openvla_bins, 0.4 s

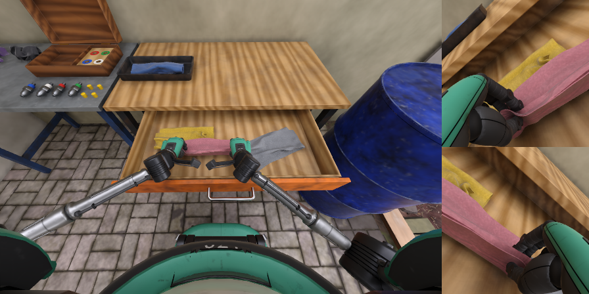R 55 27 632, 0 33 94, -2 -94 33, 0, tips 18 47 121, 21 61 126, 5 61 125, -12 54 122, -28 56 109. L -162 25 628, 0 33 94, 1 94 -33, 0, tips 15 -48 121, 25 -56 126, 3 -57 125, -13 -49 122, -28 -51 109. Base. Head 0 49. Camera 1256, 0 -54 -84

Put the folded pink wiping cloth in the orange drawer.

128 131 130 128 128 128 0 128 128 128 128 128 128 128 128 128 128 128 128 128 128 128 128 131 130 126 128 128 0 128 128 128 128 128 128 128 128 128 128 128 128 128 128 128 128 128 128 128 128
